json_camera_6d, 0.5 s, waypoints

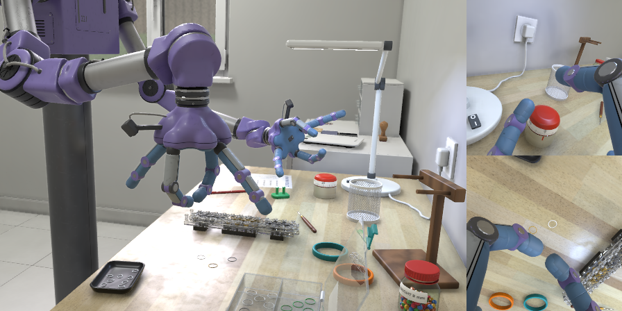R -74 88 849, -1 98 21, 49 -18 85, 12, tips 0 -16 163, 146 0 157, 0 16 163, -146 0 157. L 239 -36 1330, 58 13 -80, -43 -78 -44, 45, tips 0 32 179, 146 0 158, 0 -32 179, -146 0 157. Camera 1130, 2 -98 -22
{"right": {"position": [-0.074, 0.088, 0.849], "rotation": [-0.870, -0.117, 0.479, 0.493, -0.181, 0.851], "gripper": 0.012, "thumb": [0.000, -0.016, 0.163], "index": [0.146, 0.000, 0.157], "middle": [0.000, 0.016, 0.163], "ring": [-0.146, 0.000, 0.157]}, "left": {"position": [0.239, -0.036, 1.330], "rotation": [0.686, -0.606, 0.403, -0.433, -0.785, -0.443], "gripper": 0.045, "thumb": [0.000, 0.032, 0.179], "index": [0.146, 0.000, 0.158], "middle": [0.000, -0.032, 0.179], "ring": [-0.146, 0.000, 0.157]}}

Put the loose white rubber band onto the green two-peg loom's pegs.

{"right": {"position": [-0.064, 0.088, 0.861], "rotation": [-0.878, -0.122, 0.462, 0.477, -0.180, 0.860], "gripper": 0.012, "thumb": [0.000, -0.016, 0.163], "index": [0.146, 0.000, 0.158], "middle": [0.000, 0.016, 0.163], "ring": [-0.146, 0.000, 0.158]}, "left": {"position": [0.239, -0.037, 1.330], "rotation": [0.686, -0.606, 0.402, -0.434, -0.785, -0.443], "gripper": 0.045, "thumb": [0.000, 0.032, 0.179], "index": [0.146, 0.000, 0.158], "middle": [0.000, -0.032, 0.178], "ring": [-0.146, 0.000, 0.157]}}
